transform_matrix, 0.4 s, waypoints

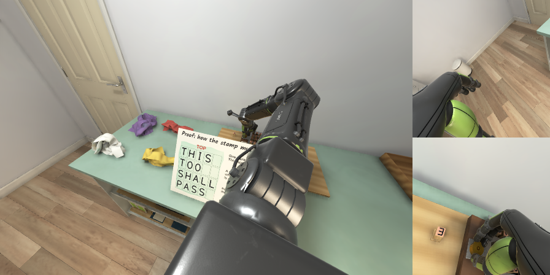R 185 -796 57, 0 1 -100, -14 -99 -1, 16, tips 14 30 124, 24 62 125, 6 61 125, -10 40 58, -21 40 53. L 524 267 374, 0 0 -100, -100 0 0, 96, tips 15 12 123, 21 -106 124, 4 -106 125, -13 -107 122, -28 -104 102. Base. Head -60 40. Camera 62 -75 615, 38 -66 -65, -87 -50 0
right matrix: 0.990 -0.139 0.000 0.185 -0.139 -0.990 0.007 -0.796 -0.001 -0.007 -1.000 0.057; gripper: 0.016; thumb: 0.014 0.030 0.124; index: 0.024 0.062 0.125; middle: 0.006 0.061 0.125; ring: -0.010 0.040 0.058; little: -0.021 0.040 0.053
left matrix: -0.001 -1.000 -0.001 0.524 -1.000 0.001 0.000 0.267 0.000 0.001 -1.000 0.374; gripper: 0.096; thumb: 0.015 0.012 0.123; index: 0.021 -0.106 0.124; middle: 0.004 -0.106 0.125; ring: -0.013 -0.107 0.122; little: -0.028 -0.104 0.102
base: 0.000 0.000 0.000
head: -1.052 0.701

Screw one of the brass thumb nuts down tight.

right matrix: 0.697 -0.717 -0.003 0.185 -0.717 -0.697 0.014 -0.796 -0.012 -0.007 -1.000 0.057; gripper: 0.002; thumb: 0.017 0.047 0.119; index: 0.022 0.055 0.123; middle: 0.005 0.052 0.122; ring: -0.010 0.041 0.058; little: -0.021 0.040 0.052
left matrix: -0.001 -1.000 -0.001 0.525 -1.000 0.001 -0.001 0.266 0.001 0.001 -1.000 0.374
head: -1.050 0.700
